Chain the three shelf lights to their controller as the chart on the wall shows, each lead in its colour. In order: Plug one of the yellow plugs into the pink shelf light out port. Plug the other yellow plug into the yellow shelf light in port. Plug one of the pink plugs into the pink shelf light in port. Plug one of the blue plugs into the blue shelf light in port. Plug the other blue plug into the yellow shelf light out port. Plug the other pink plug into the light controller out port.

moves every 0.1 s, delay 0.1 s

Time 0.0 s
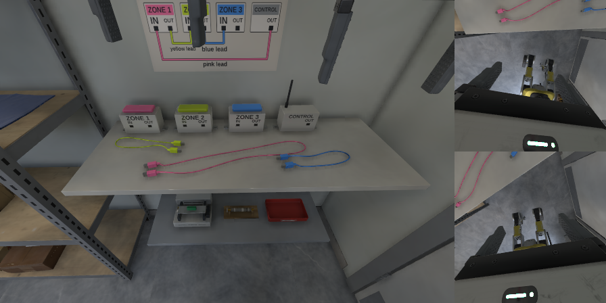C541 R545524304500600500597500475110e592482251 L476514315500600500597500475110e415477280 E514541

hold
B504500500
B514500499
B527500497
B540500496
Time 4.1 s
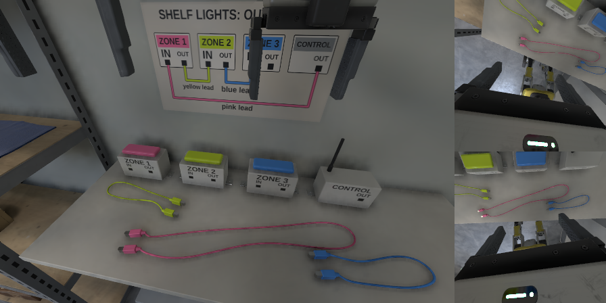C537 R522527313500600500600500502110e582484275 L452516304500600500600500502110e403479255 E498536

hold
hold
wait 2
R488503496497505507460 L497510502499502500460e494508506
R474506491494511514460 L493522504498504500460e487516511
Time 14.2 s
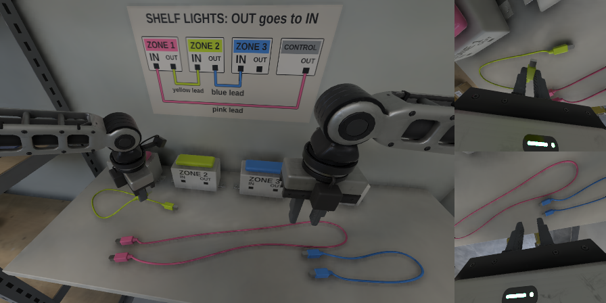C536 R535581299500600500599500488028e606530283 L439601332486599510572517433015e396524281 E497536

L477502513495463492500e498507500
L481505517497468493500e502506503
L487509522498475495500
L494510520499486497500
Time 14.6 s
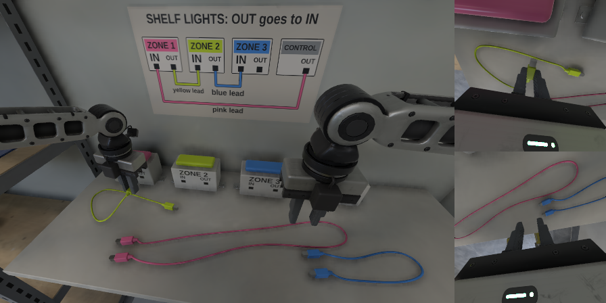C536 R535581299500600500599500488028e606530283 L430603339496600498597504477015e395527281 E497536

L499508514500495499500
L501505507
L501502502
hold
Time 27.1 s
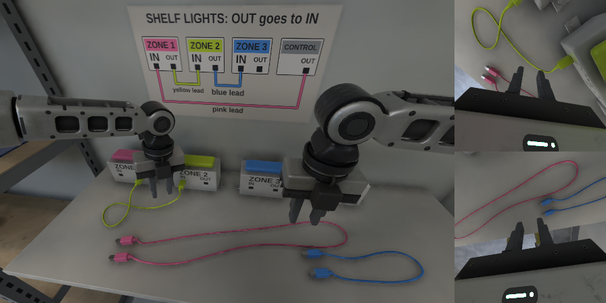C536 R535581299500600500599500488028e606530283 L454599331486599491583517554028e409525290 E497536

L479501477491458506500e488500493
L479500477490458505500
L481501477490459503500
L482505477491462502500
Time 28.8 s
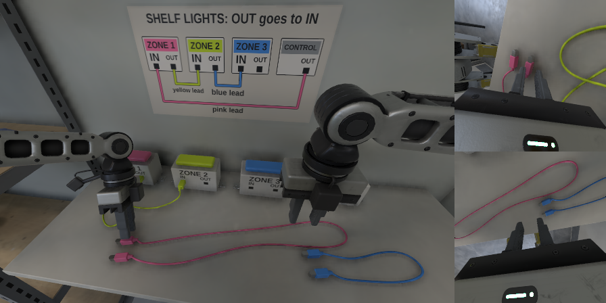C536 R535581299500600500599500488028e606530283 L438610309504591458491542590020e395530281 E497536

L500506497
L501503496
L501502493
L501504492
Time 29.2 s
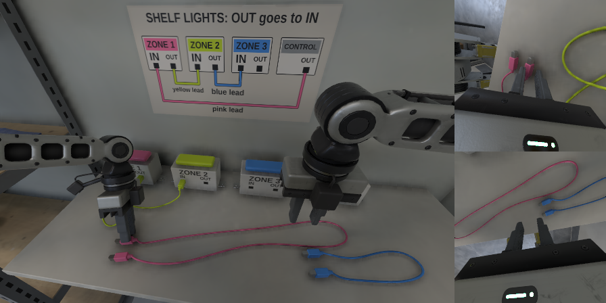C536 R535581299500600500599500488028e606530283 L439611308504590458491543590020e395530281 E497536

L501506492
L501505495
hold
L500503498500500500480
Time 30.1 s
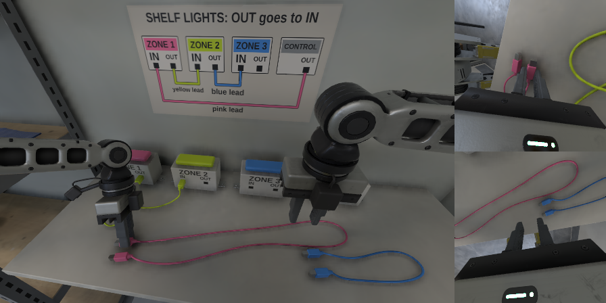C536 R535581299500600500599500488028e606530283 L439612305504591458491542590015e393531280 E497536

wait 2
L500492499501505500500
L499482501503512500500
L494473508506523499500
L487472515508534499500
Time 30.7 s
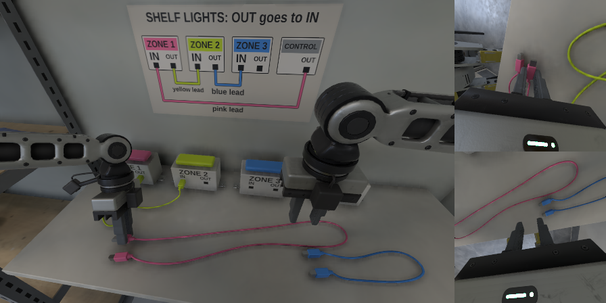C536 R535581299500600500599500488028e606530283 L438607306499592461502539592015e393529279 E497536

L481482523509539498500e499486497
L477494529509541496500e497492496
L475500531509541494500e494499494
L475501532508541493500e491501491
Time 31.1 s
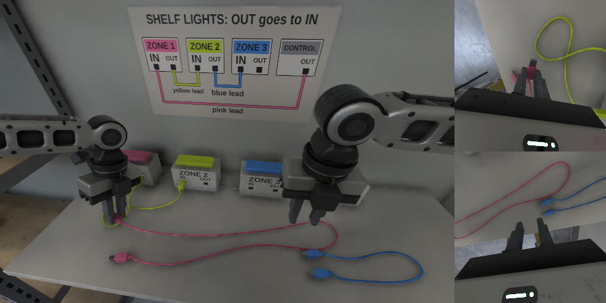C536 R535581299500600500599500488028e606530283 L430601316486597478555526579015e392524278 E497536

L475500532507541492500
L476500531506541491500
L475501531505541490500
L476502532503540490500
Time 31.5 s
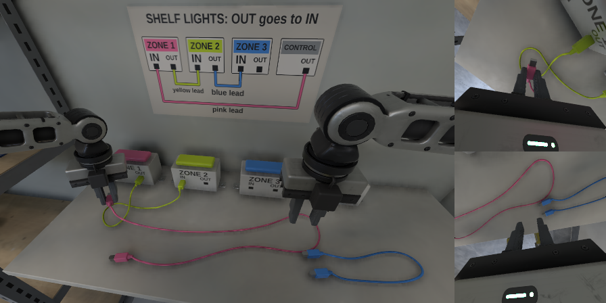C536 R535581299500600500599500488028e606530283 L419601330491599495593510535015e388526274 E497536

L481506533502535492500
L486510533501528494500
L493511526501517496500e514509516
L499509517e512505513
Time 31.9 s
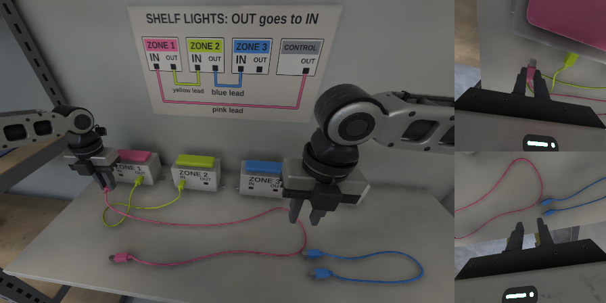C536 R535581299500600500599500488028e606530283 L412604343501600499599499489015e389531276 E497536

L501505508e507501507
Le502500502
hold
hold
hold
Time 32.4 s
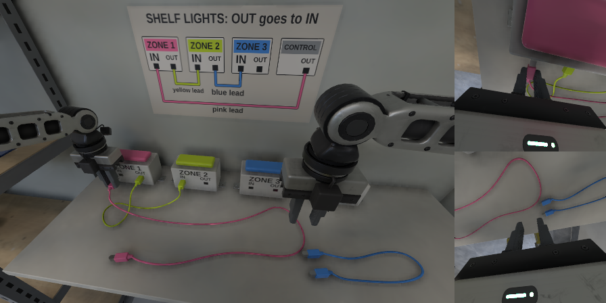C536 R535581299500600500599500488028e606530283 L412606346502600500599498487015e393532279 E497536

L500499506500501500500
L500499511
L501500511
L501500509
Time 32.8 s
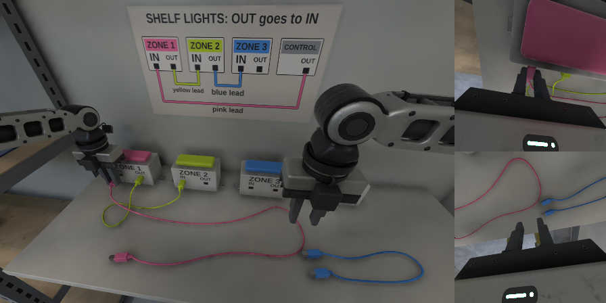C536 R535581299500600500599500488028e606530283 L412606349502600500599498486015e394533281 E497536

L501500510501500501500
L501500511
L502500513503500500500
L502500514504500499500
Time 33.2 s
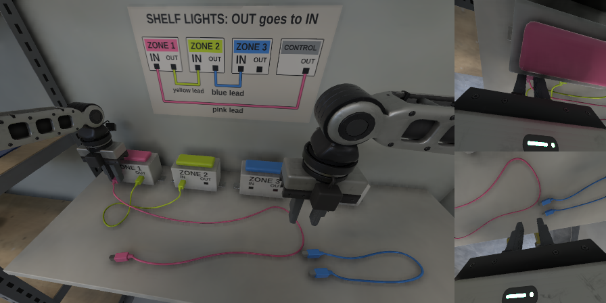C536 R535581299500600500599500488028e606530284 L412606353501600499599499486015e398534284 E497536

hold
L502500509
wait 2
L501500505502501500500
L501500501500501500500
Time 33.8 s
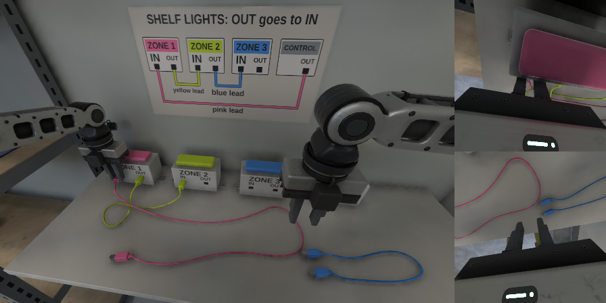C536 R535581299500600500599500488028e606530284 L412606354501600500599499486015e399535285 E497536

L500500499500500500500
L500500498
L500500498
hold
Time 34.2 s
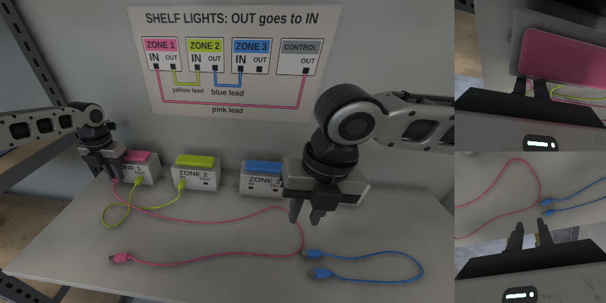C536 R535581299500600500599500488028e606530283 L412606353501600500599499486015e398534284 E497536

hold
L500500498499500500513
hold
hold
hold
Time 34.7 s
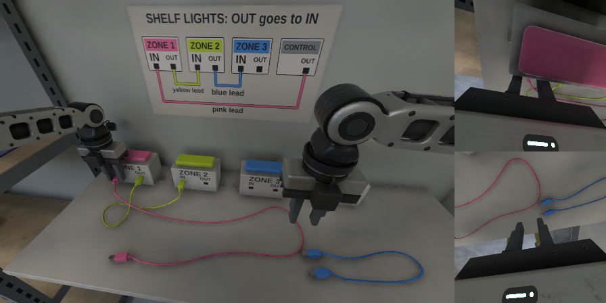C536 R535581299500600500599500488028e606530283 L412606353501600500599499486028e398534284 E497536

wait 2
R502504501500493502500 L500493496
R504508501500484504500 L501485490
R508513501500473507500 L503476477
R510518503499464509500 L506472465e473479472
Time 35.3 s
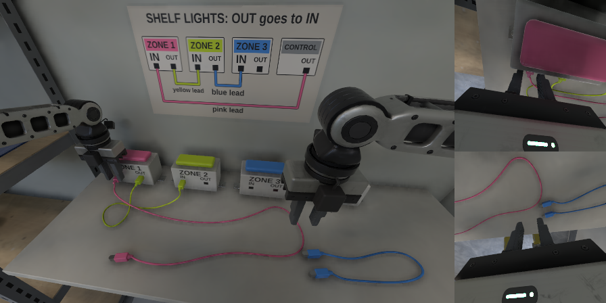C536 R536583299497600500600503499028e608531281 L412603351501600500599499486028e396532282 E497536

R511520503497459510500 L509473456e472478467
R512521503496457510500 L512476451
R512521503494457509500 L513478449499500501500
R511521503493457507500 L512478450
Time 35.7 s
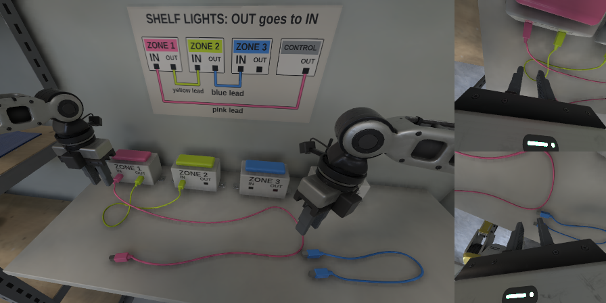C536 R541591300485598490583518553028e614537274 L416592334501600500599499486028e384524269 E497536

R511521503492456506500e492507510 L511481456
R512520502491457505500 L509484463
R511518502491460504500 L506489474
R509517502492465502500 L504493484
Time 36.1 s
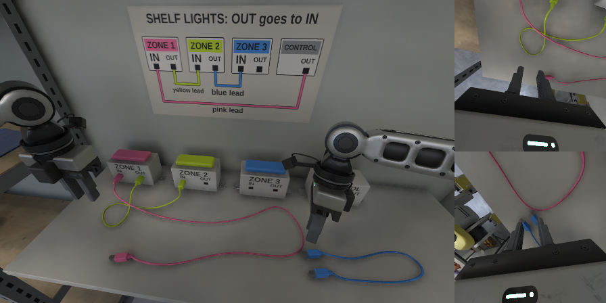C536 R546600302488594469534533588028e611541278 L421583315500600501599500486028e377523257 E497536

R507512502495475501500 L502497492
R504508501497485500500
R502503500498493499500 L500500500500500500500
R501501500
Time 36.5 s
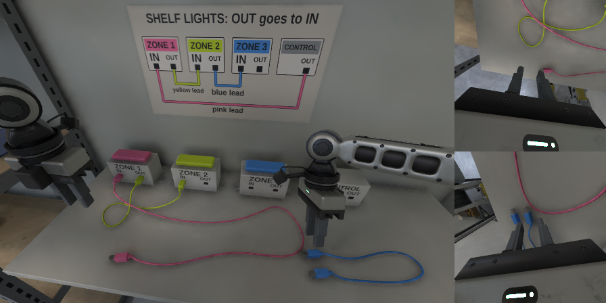C536 R549605302500591458498542591028e606545283 L422581310500600500599500486028e376523254 E497536

R500500501500499500500
hold
R500500500
hold
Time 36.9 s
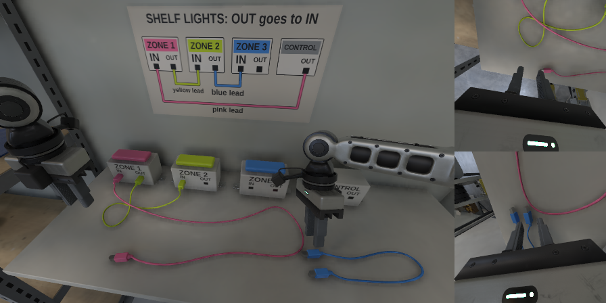C536 R549605302502590457495543590028e605545283 L421581311500600500599500486028e376523254 E497536

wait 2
R501506497500500500491
R501512493
R501514492
R500511495
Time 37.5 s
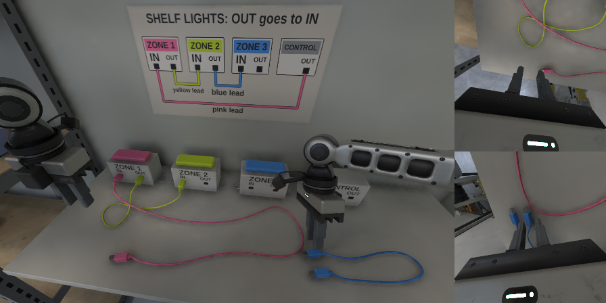C536 R549608301502590457496543590019e606546283 L421581311500600500599500486028e376523254 E497536

R500507497
R500505498
R501503496
R501502494
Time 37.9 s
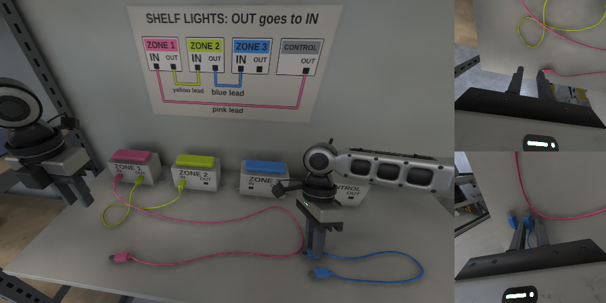C536 R549611299502590457495543590019e606547282 L421581311500600500599500486028e376523255 E497536

R501504492
R501505492
R501504495
hold
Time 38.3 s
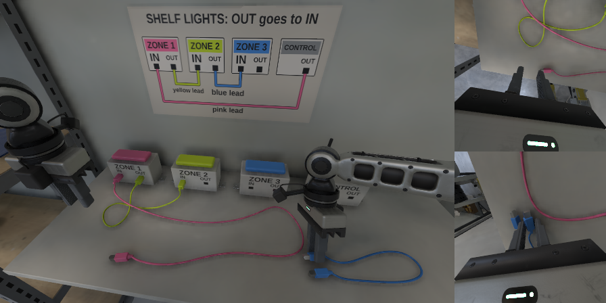C536 R549612296502590457495543590019e607548281 L421581311500600500599500486028e376523255 E497536

R500502498500500500500
R500502498500500500481
hold
hold
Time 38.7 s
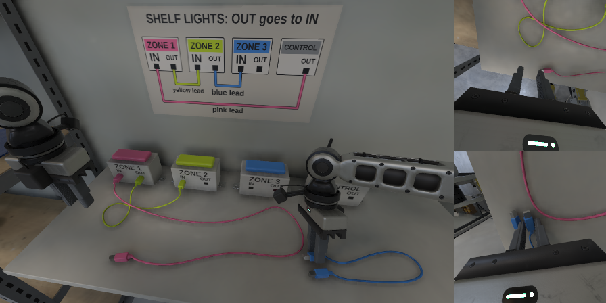C536 R549612296502591458496542591017e607548280 L421581311500600500599500486028e376523255 E497536

hold
hold
hold
R500492500501505500500
R499482501502512500500
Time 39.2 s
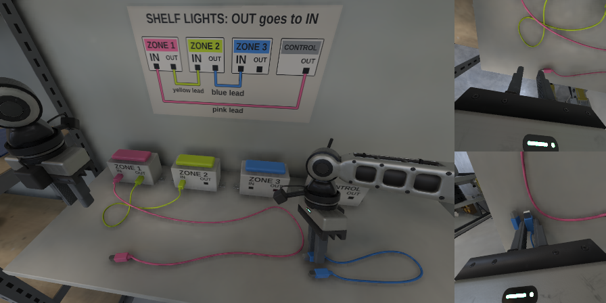C536 R549612296502591458496542591015e607548280 L421581311500600500599500486028e376523254 E497536

R493474506505523499500e510485492
R484472512508533498500
R476482519509538497500
R471494524508540496500
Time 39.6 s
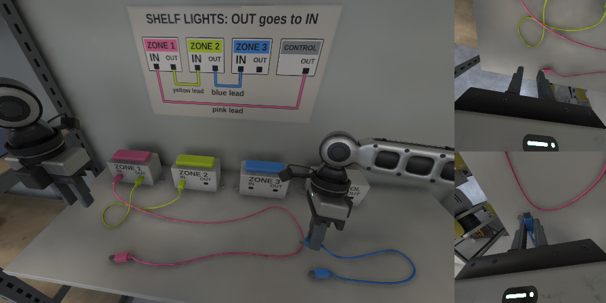C536 R545602300489594469532533589015e611543278 L421581311500600500599500486028e376523255 E497536

R469500526507540495500
R468500527507540494500
R468500527507541493500e475496523
R468500527505541492500e469494526
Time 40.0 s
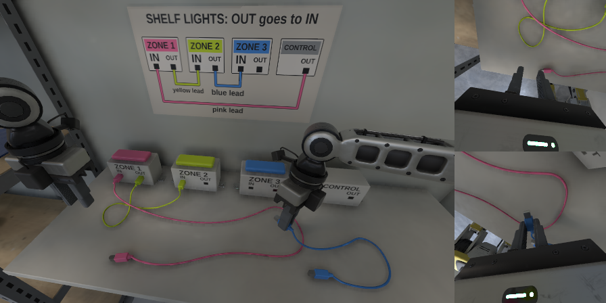C536 R531602311485598487579520558015e605543284 L421581311500600500599500486028e376523255 E497536

R468500526504540491500
R470501526502539490500
R475506529501534492500
R482511530501526494500
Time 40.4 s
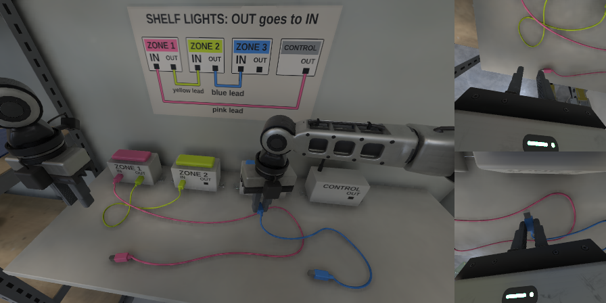C536 R518602322495600498600505505015e590541295 L421581311500600500599500486028e376523255 E497536

R491512524501515497500
R499509516
R502505508500501500500
hold
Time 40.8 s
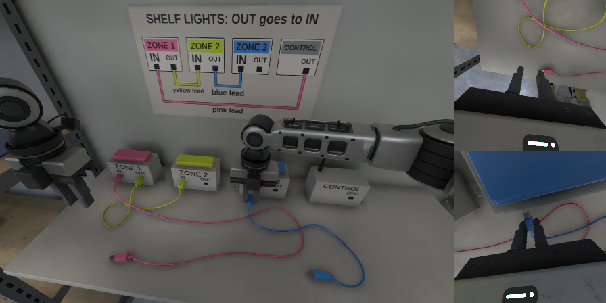C536 R515606331499600499599501486015e580543299 L421581311500600500599500486028e376523255 E497536

hold
hold
hold
R501500505501500501500
R502499509
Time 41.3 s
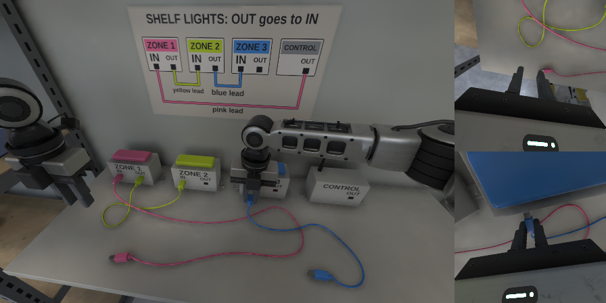C536 R515607332499600499599501486015e580543299 L421581311500600500599500486028e376523255 E497536

R502500510
R501500510501500500500
R501500510
R502499511501500500500
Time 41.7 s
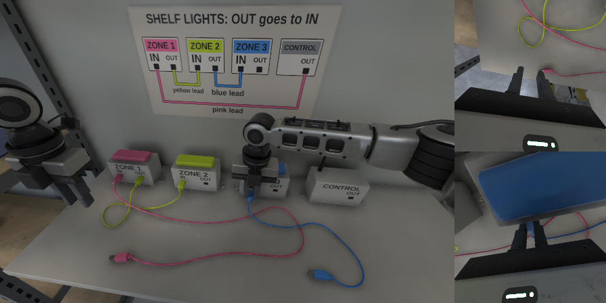C536 R516606336498600500599502486015e579543300 L421581311500600500599500486028e376523254 E497536

R502500513502500500500
R502500513504500499500
R502500512
R501500509
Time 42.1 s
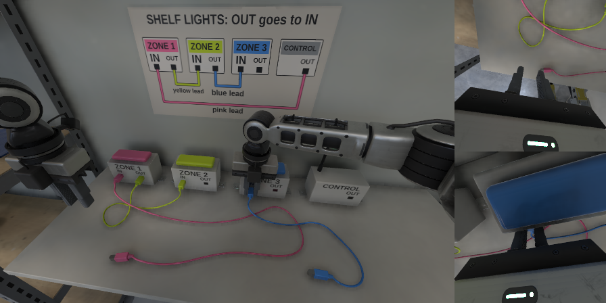C536 R516606339498600501599502486015e578544300 L421581311500600500599500486028e376523255 E497536

hold
hold
R500500504501500501500
R500500500500500501500e502495500
R500500498e502496500
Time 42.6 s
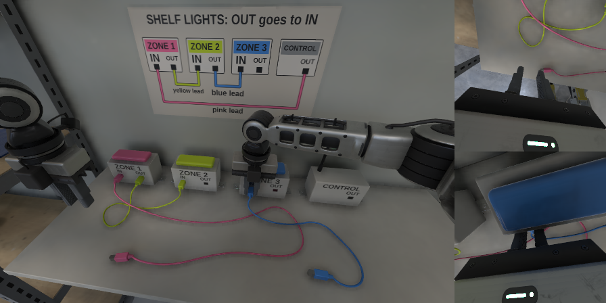C536 R516606339499600501599501486015e578544300 L421581311500600500599500486028e376523255 E497536

R499500497500500500500 L500500500
hold
R499500497
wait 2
R499500497499500500513
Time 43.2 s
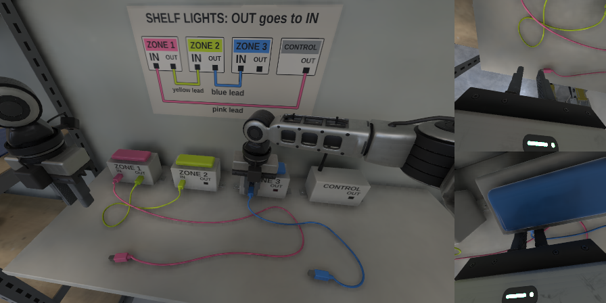C536 R516606338498600501599502486015e578542300 L421581310500600500599500486028e376523254 E497536

hold
hold
hold
hold
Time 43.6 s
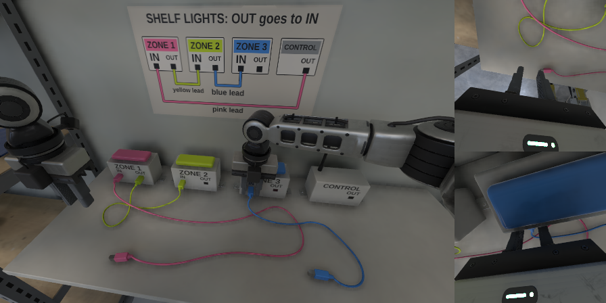C536 R516606338498600501599502486028e578542300 L421581310500600500599500486028e376523254 E497536

hold
R501490496500499500500
R504481490500495501500
R514482478500482505500
R525489466499468509500
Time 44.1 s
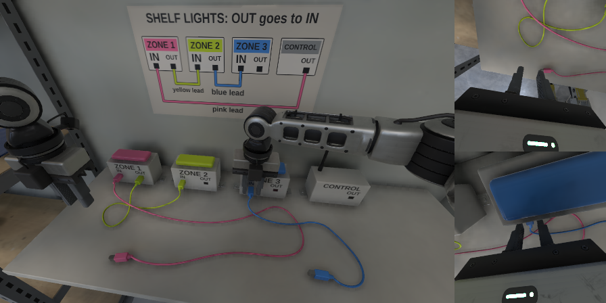C536 R517602336498600501599502489028e580541299 L421581310500600500599500486028e376523254 E497536

R532495460498460511500
R533499459496458511500
R533501459494457511500e539502469
R533501460492457510500
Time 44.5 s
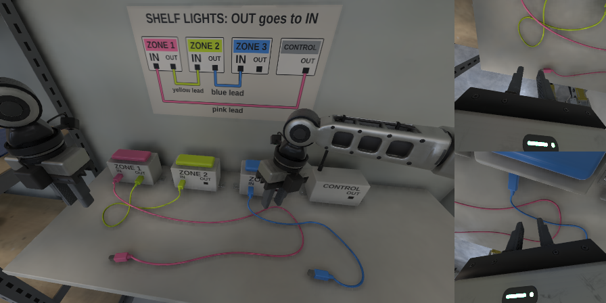C536 R529599320485599493590517541028e600542288 L421581310500600500599500486028e376523254 E497536

R534501459491457508500
R533502459490457507500
R530506461490461505500
R525511464491467503500
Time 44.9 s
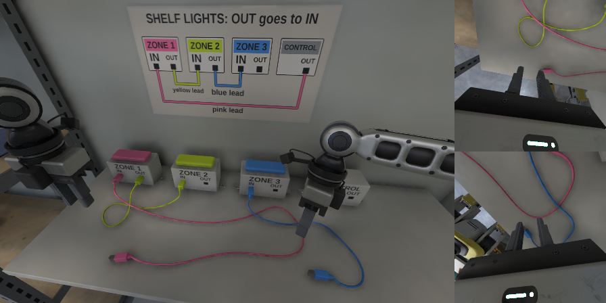C536 R543600303483594471546534582028e611543277 L421581310500600500599500486028e376523254 E497536

R515514475494479501500
R506513486497491500500
R501508494
R500503498
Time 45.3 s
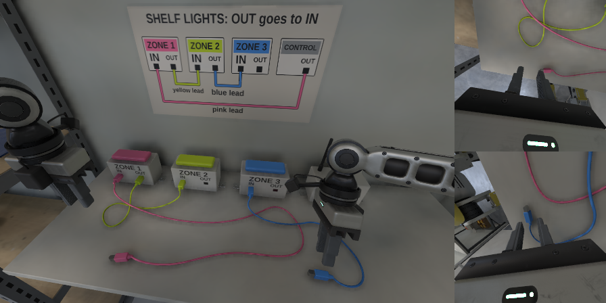C536 R550605292492591458516542589028e613545274 L421581310500600500599500486028e376523254 E497536

hold
hold
hold
R500507497500500500491
R500514494
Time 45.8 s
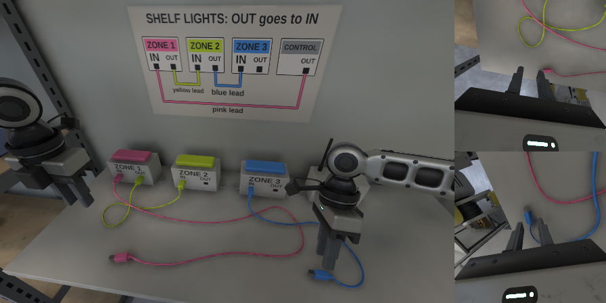C536 R550606291492591458516542589025e613545274 L421581310500600500599500486028e376523254 E497536

R500514493
R499510495e501500499
R499507497
R499506498
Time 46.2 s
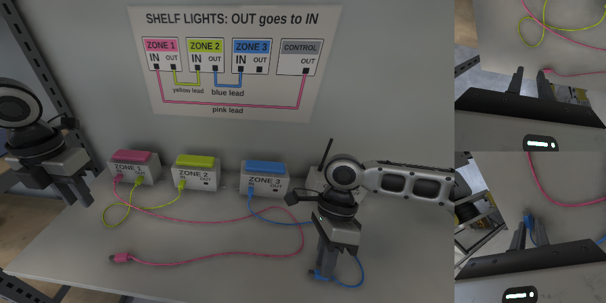C536 R550611288492590458516543589019e613547273 L421581310500600500599500486028e376523254 E497536

R499503497
R499503494
R499504491
R499506491500501500480
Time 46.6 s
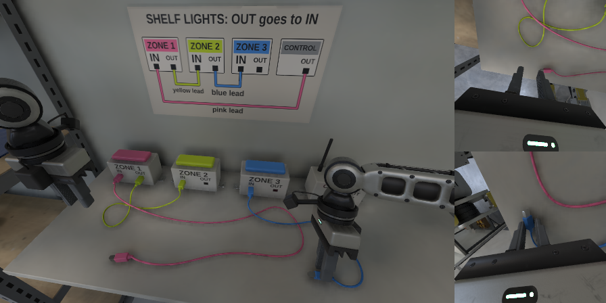C536 R549612287492590458516543589020e614547273 L421582311500600500599500486028e376523255 E497536

hold
R500503499501500500500
hold
hold
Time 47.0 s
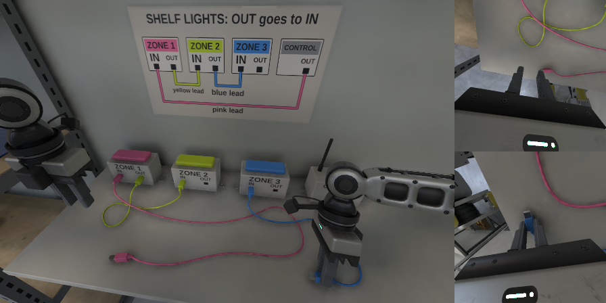C536 R549613285492591459517542589015e614547272 L421581310500600500599500486028e376523255 E497536

hold
R500492500501504500500
R497482501502510499500
R485473510505520498500
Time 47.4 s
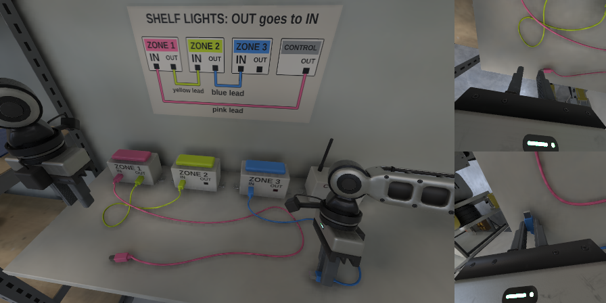C536 R549610285491591460521541589015e615547272 L421581310500600500599500486028e376523254 E497536

R470472519507529497500
R458482527507531496500
R451494531506530495500e471499535
R448499533506529495500e464499538
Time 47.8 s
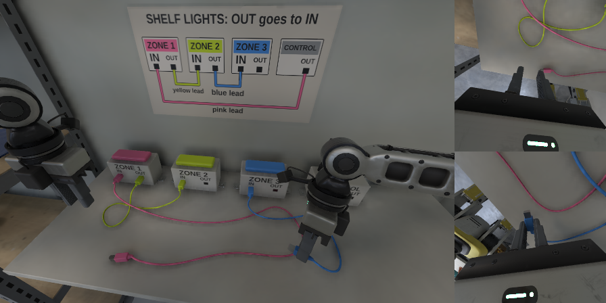C536 R535601294483595474556531577015e612544276 L421581311500600500599500486028e376523255 E497536

R448500534506529494500e459499537
R448500534505529494500e453499535
R448501533504529493500e448498532
R449501533503529493500e443497528
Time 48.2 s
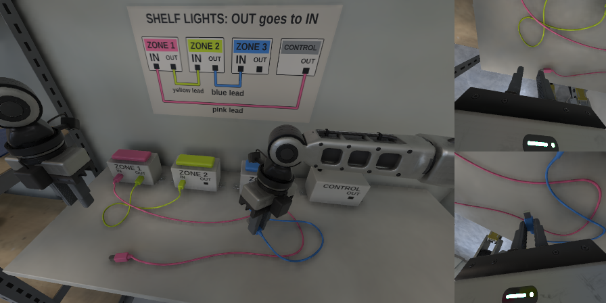C536 R513601308484598489586520548015e594544292 L421581310500600500599500486028e376523254 E497536

R449501534503529493500
R449501534502529492500
R450502534501528492500
R460506534501523494500
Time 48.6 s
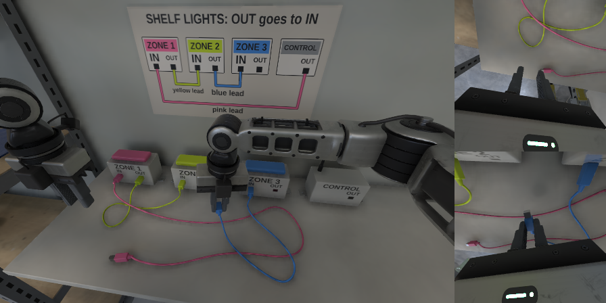C536 R491602323493600496599508508015e567543303 L421581310500600500599500486028e376523255 E497536

R472510533501517496500
R487512527501509498500
R497510518501503499500
R501506509
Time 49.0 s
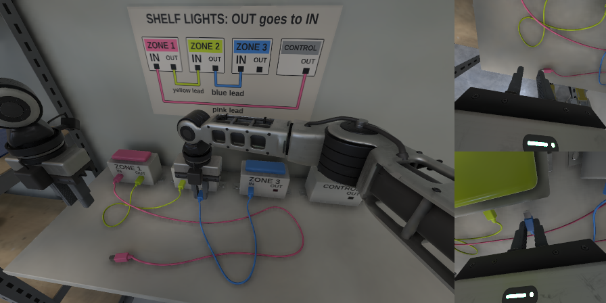C536 R481605335498600498599502487015e547544304 L422582310500600500599500486028e376523254 E497536

hold
hold
hold
hold
R502500505500501499500
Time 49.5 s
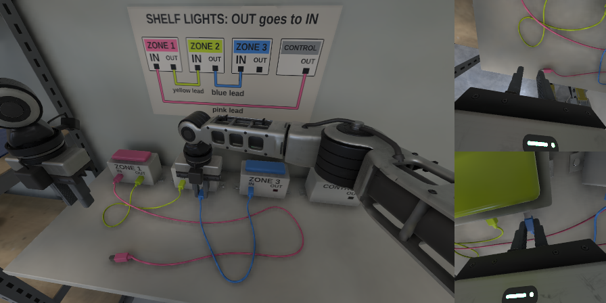C536 R481606336498600498599502487015e545545303 L421581310500600500599500486028e376523254 E497536

R504500510501501499500
R503500511
R502500510
R501500510501500500500
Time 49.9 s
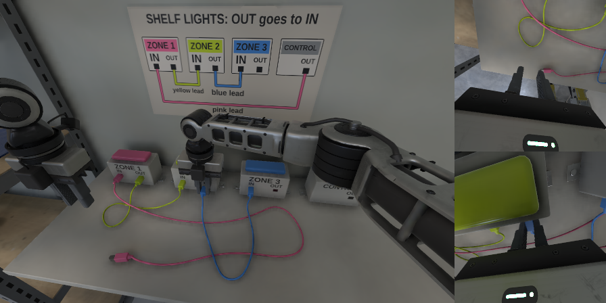C536 R482606340498600499599501486015e544544303 L421581310500600500599500486028e376523254 E497536

R501500511
R502501513502500500500
R502501513503500500500
R502501513
